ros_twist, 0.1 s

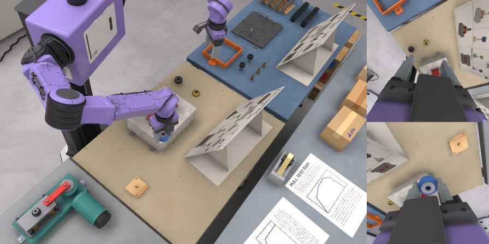R 463 -162 184, 0 0 -100, -57 -82 0, 46. L 484 260 283, 0 0 -100, 64 -77 0, 70. Base. Camera 716 -770 1237, -16 54 -82, 91 40 8

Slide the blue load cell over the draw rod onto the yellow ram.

right_twist: {linear: {x: -0.077, y: 0.209, z: 0.124}, angular: {x: 0.00, y: 0.00, z: 0.00}}
right_gripper: {position: 0.036}
left_twist: {linear: {x: 0.000, y: 0.000, z: 0.000}, angular: {x: 0.00, y: 0.00, z: 0.00}}
left_gripper: {position: 0.070}
cmd_vel: {linear: {x: 0.000, y: 0.000}, angular: {z: 0.00}}
